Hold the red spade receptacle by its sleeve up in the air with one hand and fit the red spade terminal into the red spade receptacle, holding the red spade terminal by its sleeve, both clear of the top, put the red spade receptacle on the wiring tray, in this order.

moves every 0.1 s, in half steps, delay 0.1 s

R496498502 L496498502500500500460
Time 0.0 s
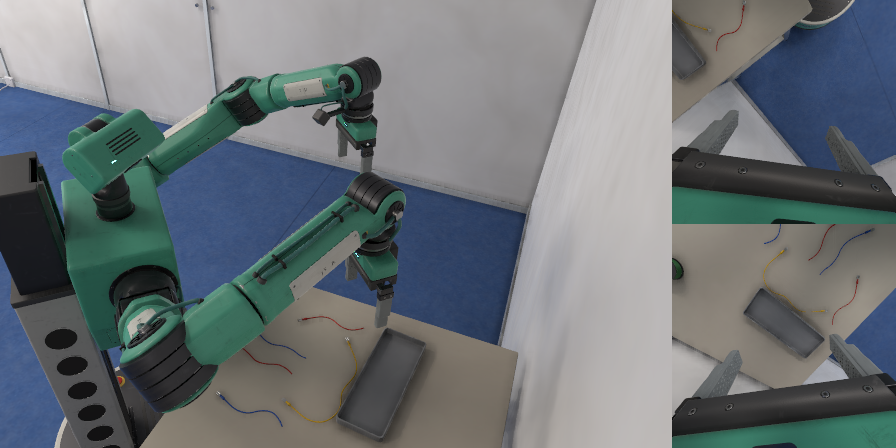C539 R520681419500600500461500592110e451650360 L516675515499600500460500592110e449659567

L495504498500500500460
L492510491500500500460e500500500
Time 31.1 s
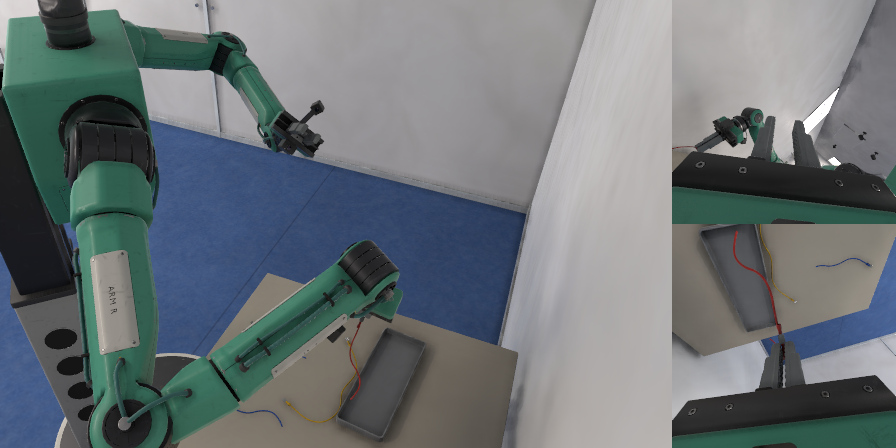C539 R521693419507590543409488540005e441664345 L492641495533452419423437506023e427651619

R511542460486504488500
R507526475492504492500
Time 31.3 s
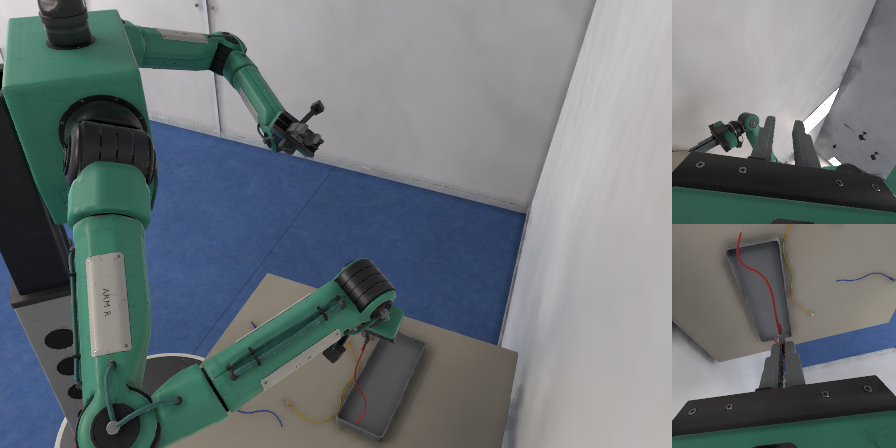C539 R523699413512592537409495542005e438665345 L492641495533452419423437506023e427651619

R502510490496502495500
hold
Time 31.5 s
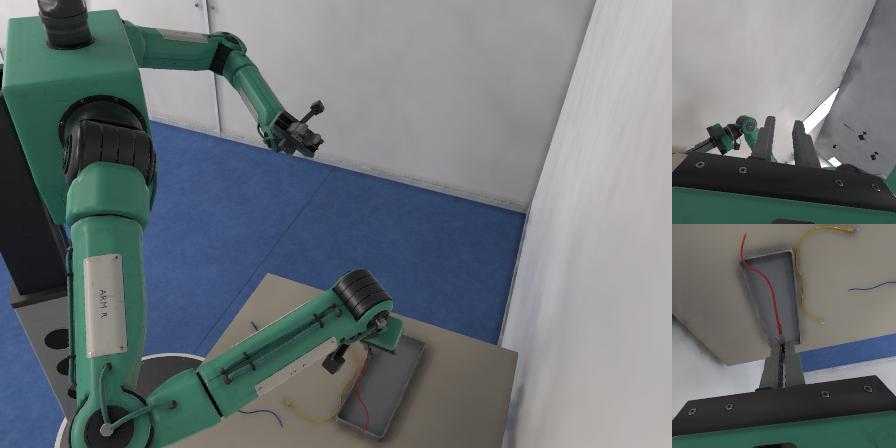C539 R524702410515593535410499543005e436666345 L492641495533452419423437506023e427651619

hold
hold
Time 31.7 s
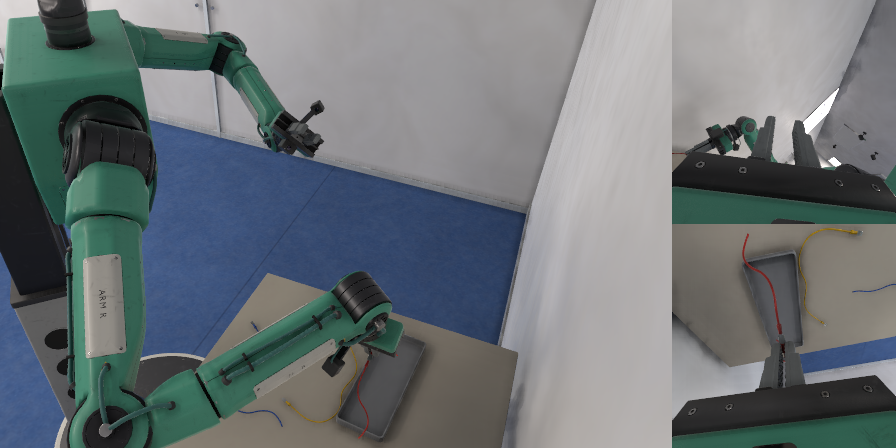C539 R525703409517593533410501543005e436666345 L492641495533452419423437506023e427651619

hold
hold
R498496501
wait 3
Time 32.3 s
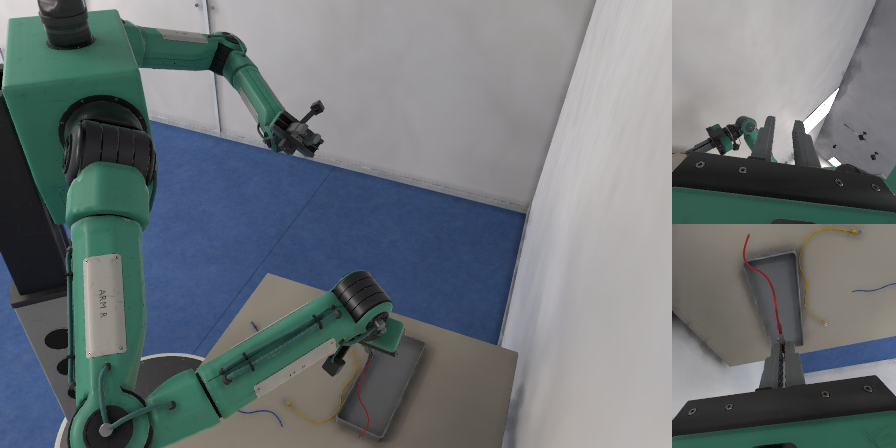C539 R525703410517593533410501543005e436666345 L492641495533452419423437506023e427651619

hold
R501508506
R505520513
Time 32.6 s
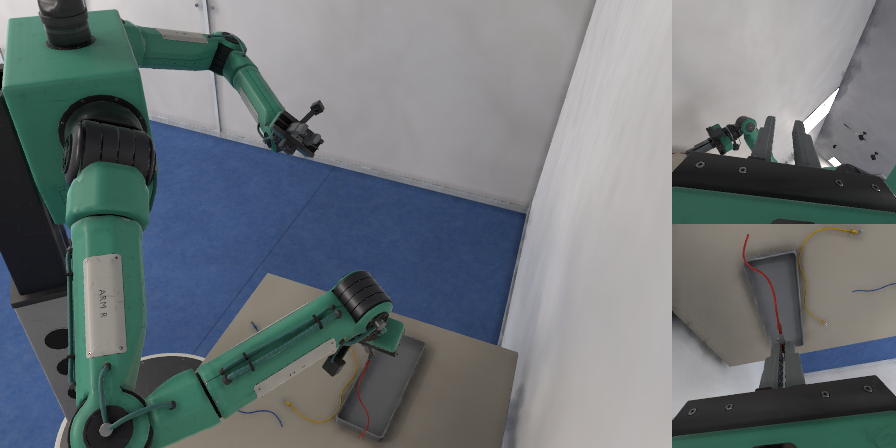C539 R525703410517593533410501543005e436666345 L492641495533452419423437506023e427651619

R513538521
R519552529500502500500
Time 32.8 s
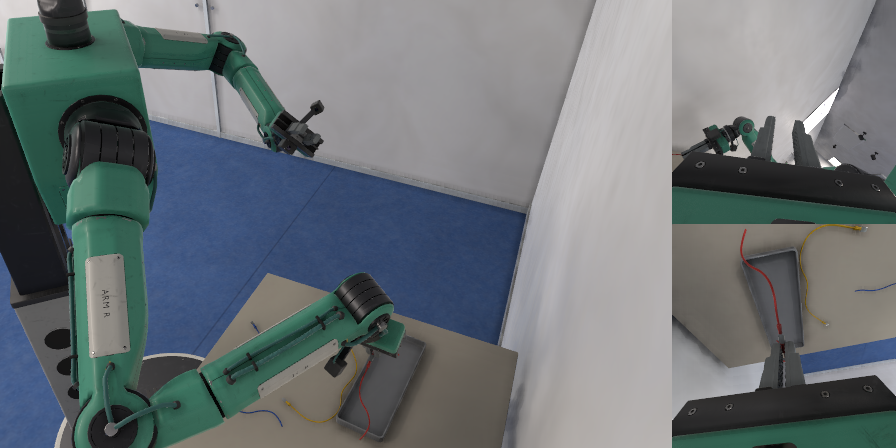C539 R526706411516593533410501543005e437667345 L492641495533452419423437506023e427651619

R520560537
R520558542498502501500
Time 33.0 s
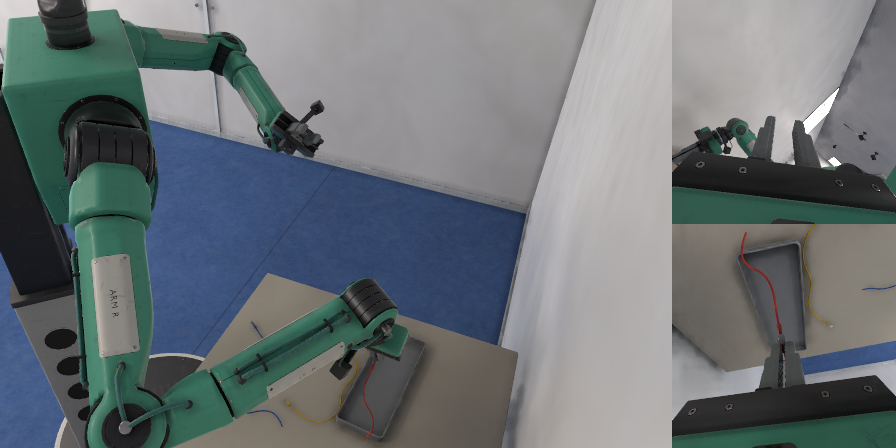C539 R528713414516593533410500544005e439668347 L492641495533452419423437506023e427651619

R519556544496500502500
R520554546496500502500
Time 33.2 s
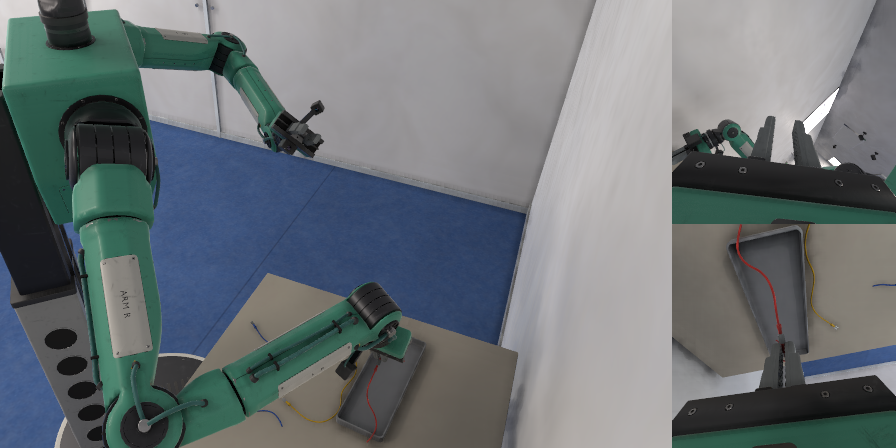C539 R531719419516593532410500544005e443670350 L492641495533452419423437506023e427651619

R520554546496500502500
R519554544496500500500
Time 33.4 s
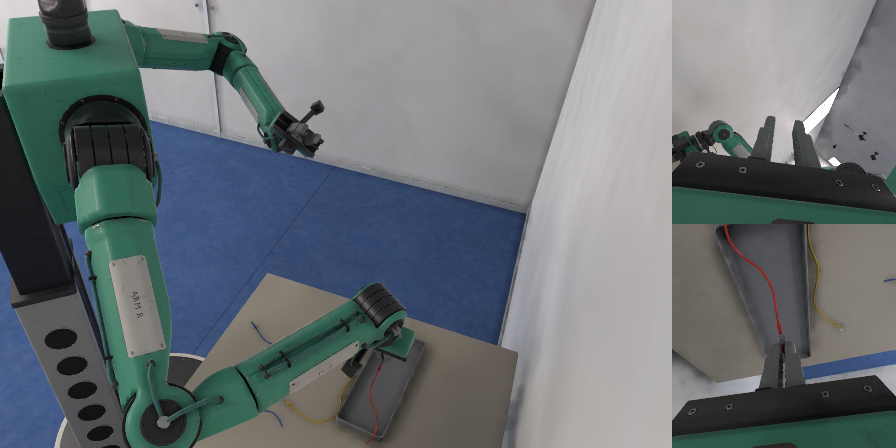C539 R533725424515594531410500544005e447674353 L492641495533452419423437506023e427651618

R516550537492500501500
R510546528489500505500
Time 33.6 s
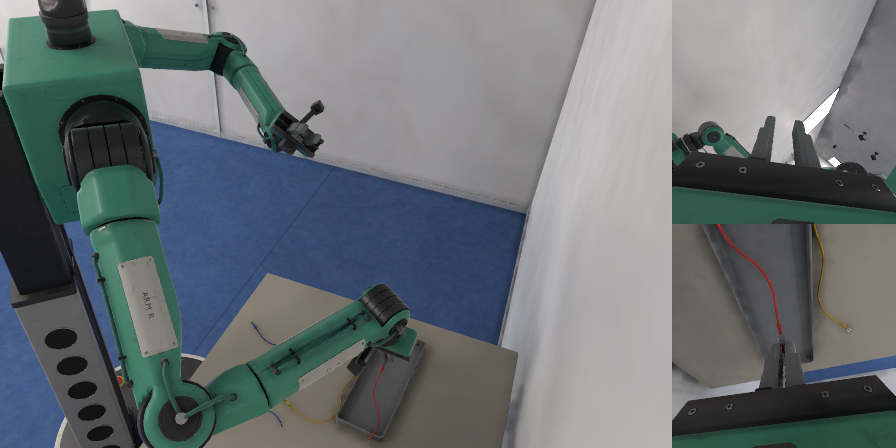C539 R535731428514595529410500544005e450678358 L492641495533452419423437506023e427651618

R503540512482500508500
R497536499476500510500
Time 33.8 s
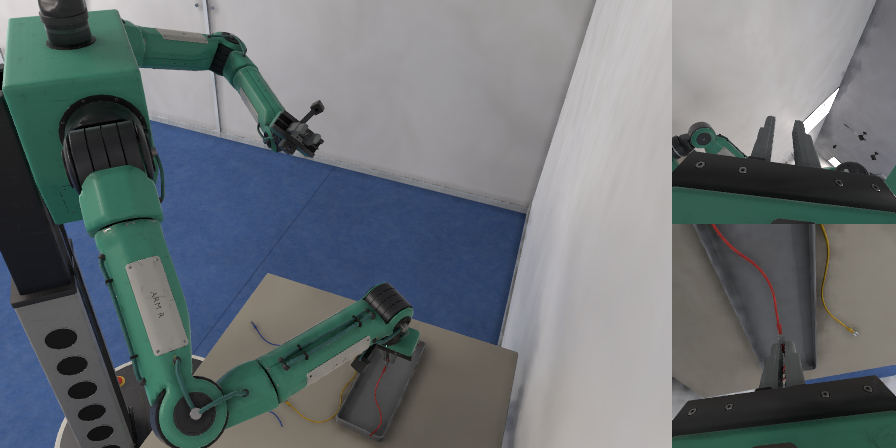C539 R536736431512596525410500544005e453681362 L492641495533452419423437506023e427651618

R494532492474500511500
R492532491475502513500
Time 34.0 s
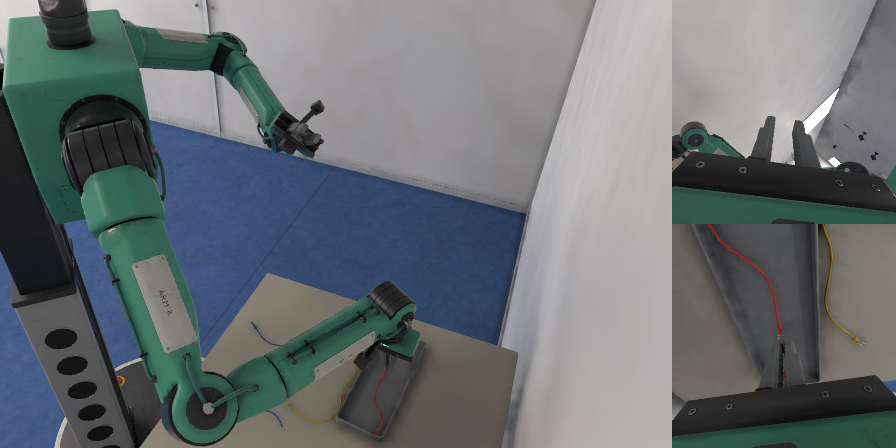C539 R536740430508598516410500544005e456682365 L492641495533452419423437506023e427651618

R492528492479502511500
R493520494483500507500
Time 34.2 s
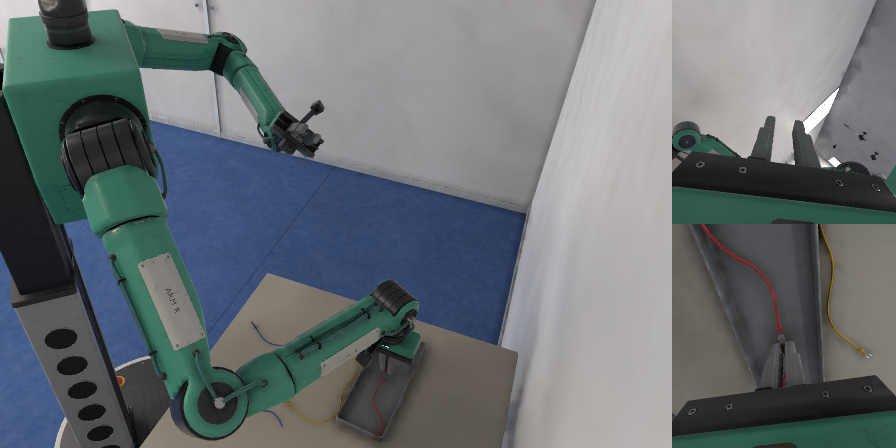C539 R536744429503600507410500544005e459683368 L492641495533452419423437506023e427651618

R494512496489500505500
R495506498494500502500
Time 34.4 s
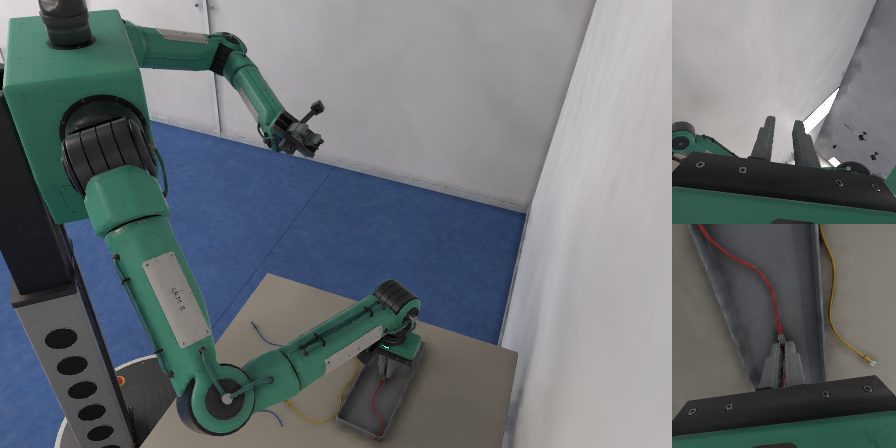C539 R535746428501600502410500544005e461684370 L492641495533452419423437506023e427651618

hold
R497500499
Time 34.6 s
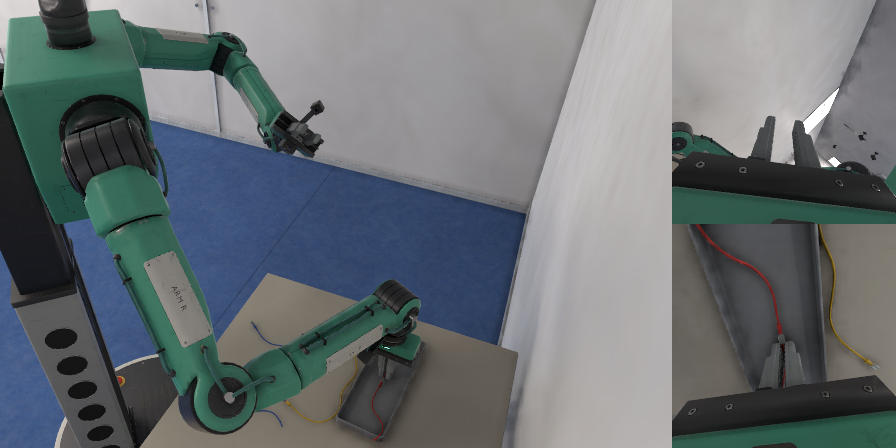C539 R535747428500600500410500544005e462684370 L492641495533452419423437506023e427651618

hold
hold
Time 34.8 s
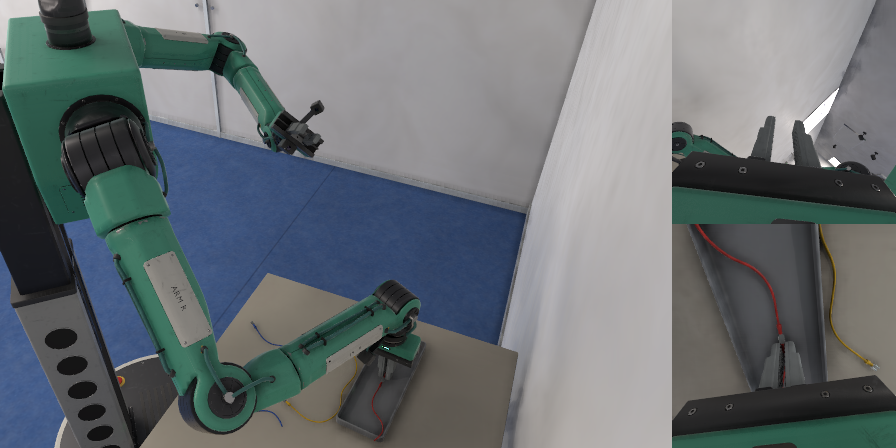C539 R535747428500600500410500544005e462684370 L492641495533452419423437506023e427651618

R498498501500500500511
hold
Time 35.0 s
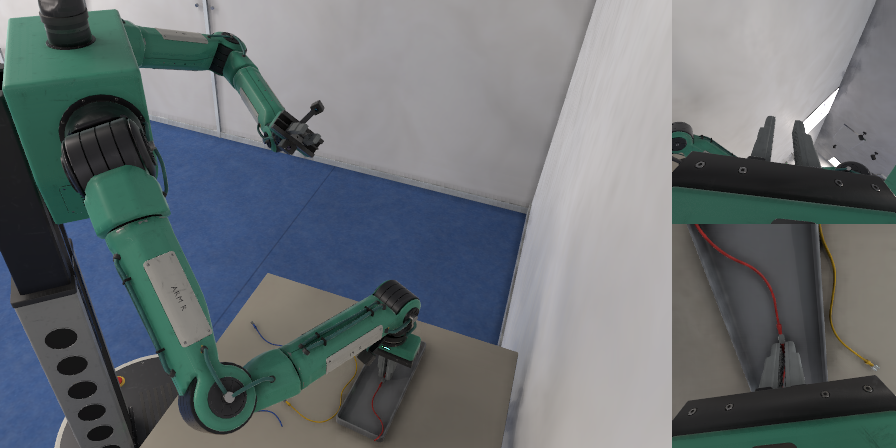C539 R535747428500600500410500544005e462684370 L492641495533452419423437506023e427651618

hold
hold
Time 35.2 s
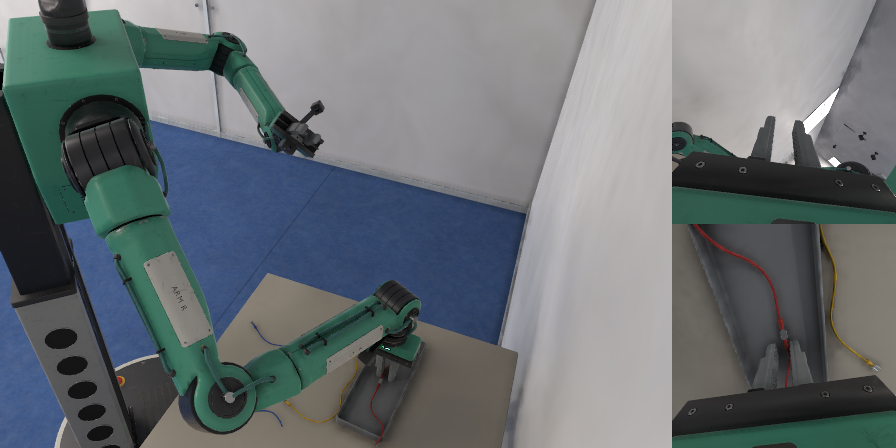C539 R535747428500600500410500544016e462684371 L492641495533452419423437506023e427651618

R496496502
R496492502
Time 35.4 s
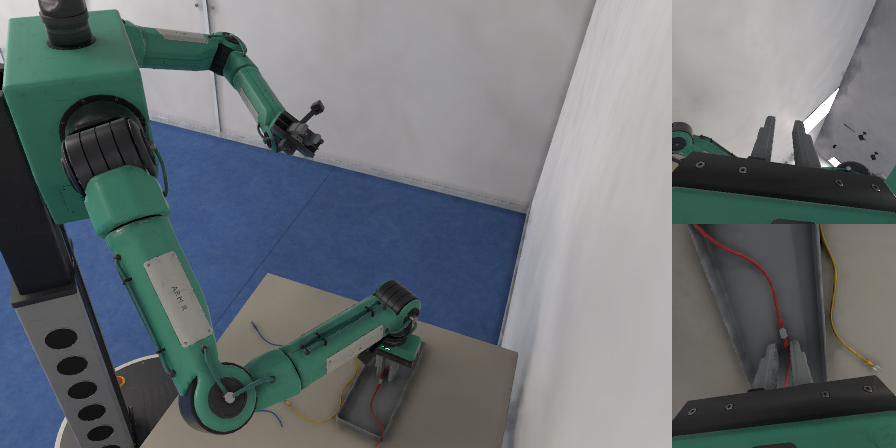C539 R535747428500600500410500544016e462684371 L492641495533452419423437506023e427651618

R498484501
R496470502
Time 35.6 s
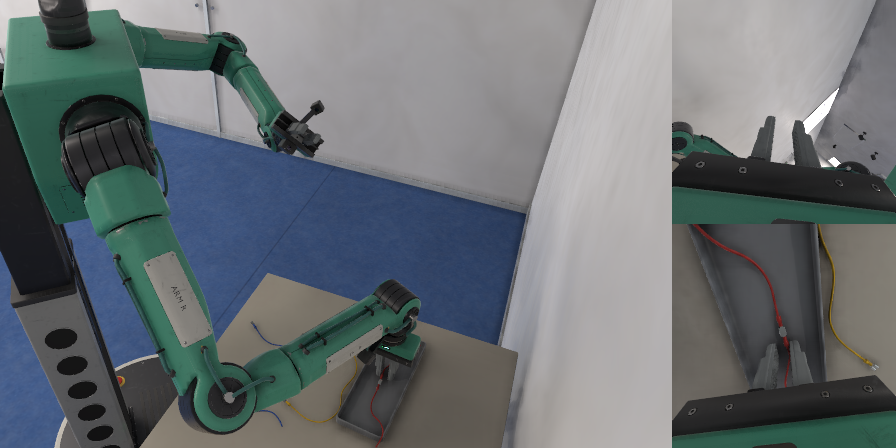C539 R535746428500600500410500544016e462684370 L492641495533452419423437506023e427651618

R494456501
R488438503
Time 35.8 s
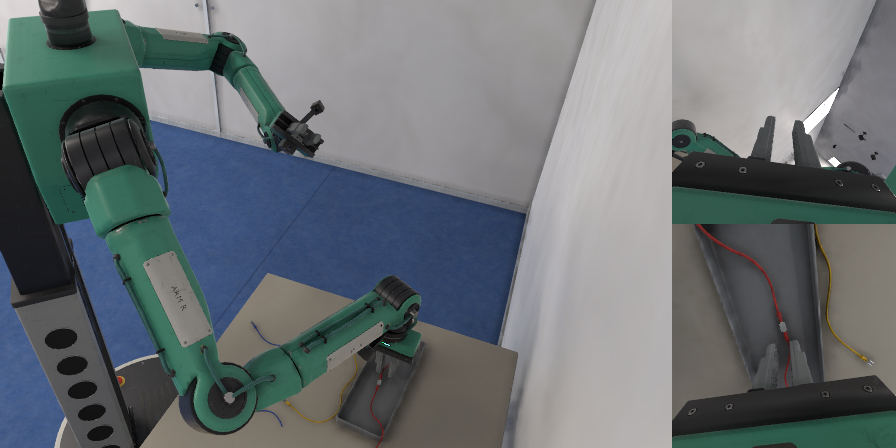C539 R535743428500600500410500544016e462683370 L492641495533452419423437506023e427651618

R481426506
R473416509
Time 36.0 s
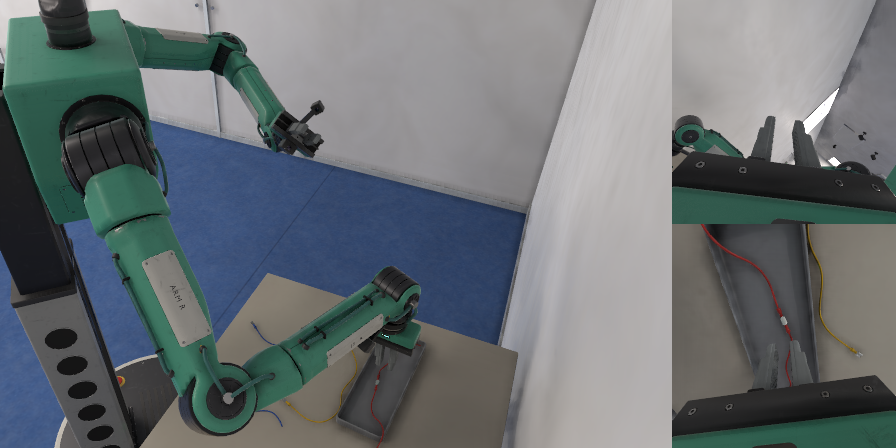C539 R534736428500600500410500544016e462681368 L492641495533452419423437506023e427651618

R469412509e505482487
R467414510e507484491
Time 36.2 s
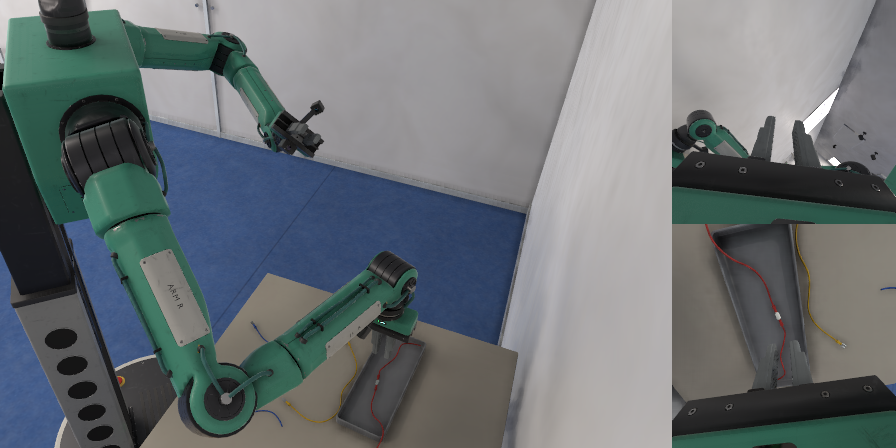C539 R531727429501600500410500544016e463679366 L492641495533452419423437506023e427651618

R469422509
R477440508
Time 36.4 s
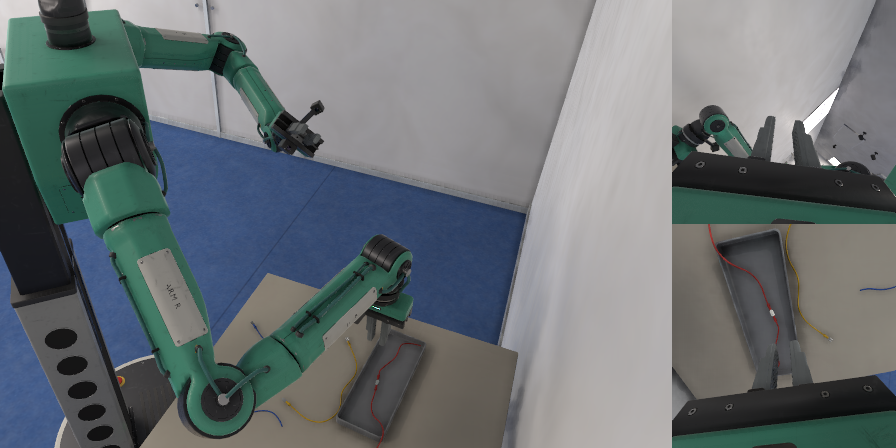C539 R528719430501600500410501544016e463677364 L492641495533452419423437506023e427651618

R485464506e513480495
R493482503
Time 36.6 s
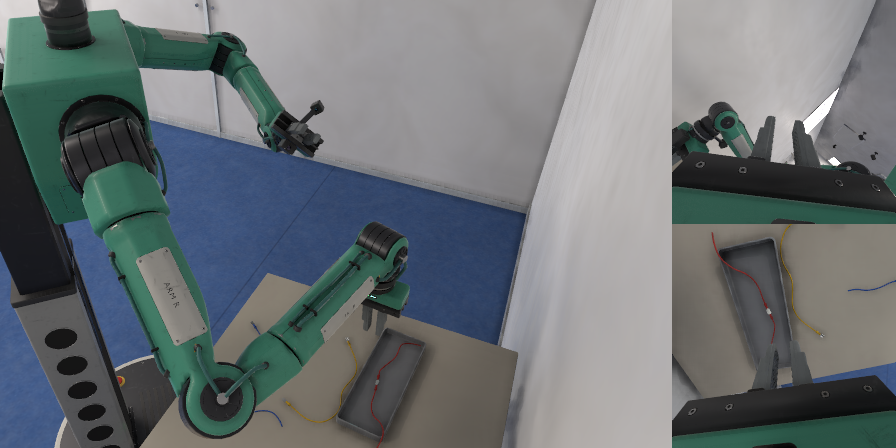C539 R526713431501600500410500544016e464675363 L492641495533452419423437506023e427651618

R496492500
hold
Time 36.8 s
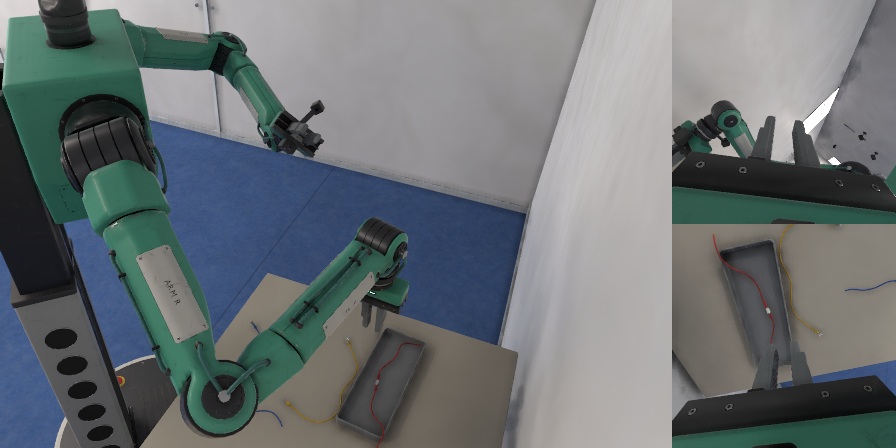C539 R526712431500600500410500544016e465673362 L492641495533452419423437506023e427650618

hold
hold
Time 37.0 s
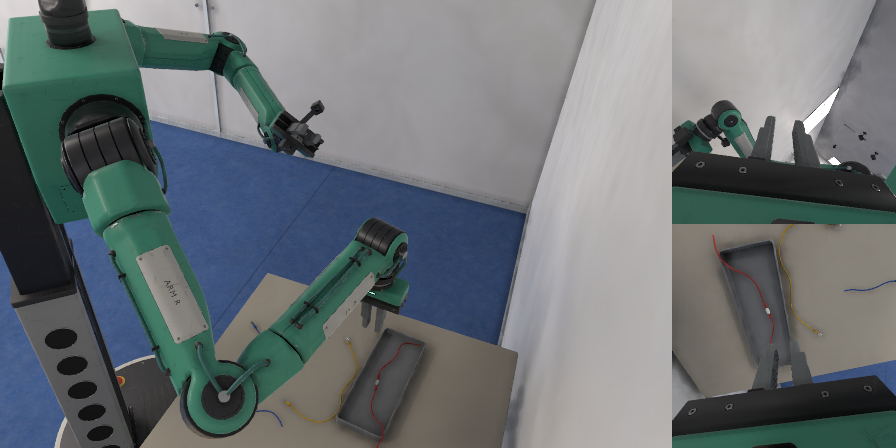C539 R526712431500600500410500544016e464673362 L492641495533452419423437506023e427651618

hold
hold
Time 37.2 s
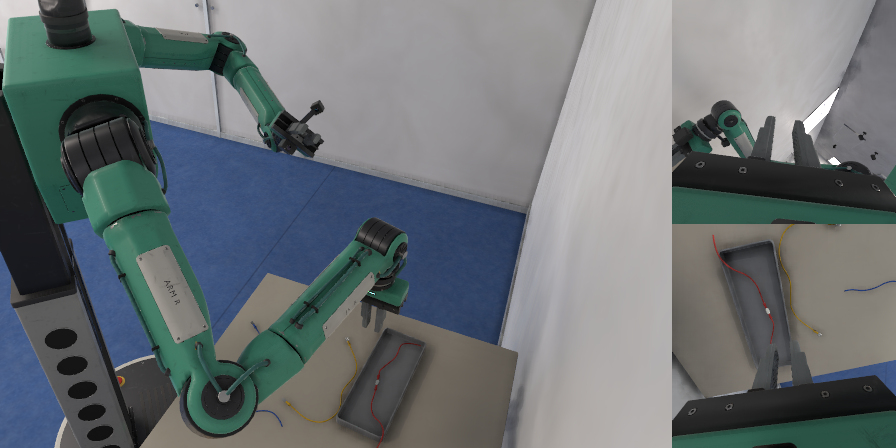C539 R526712431500600500410500544016e464673362 L492641495533452419423437506023e427651618

hold
hold
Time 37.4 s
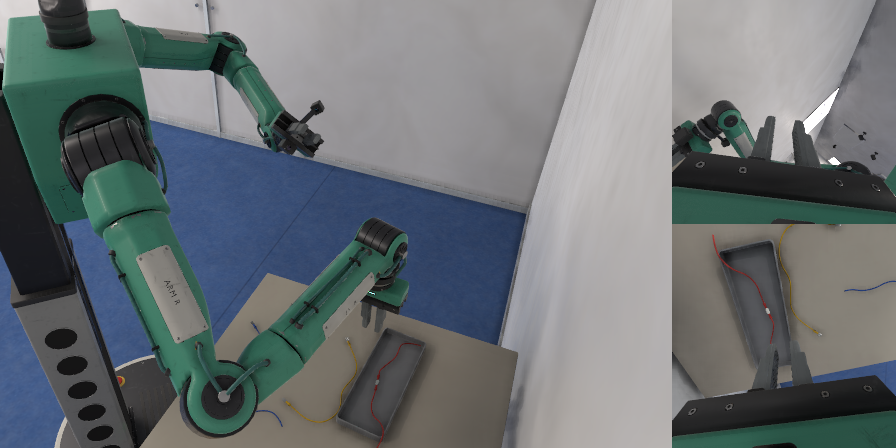C539 R526712431500600500410500544016e464673362 L492641495533452419423437506023e427651618

done
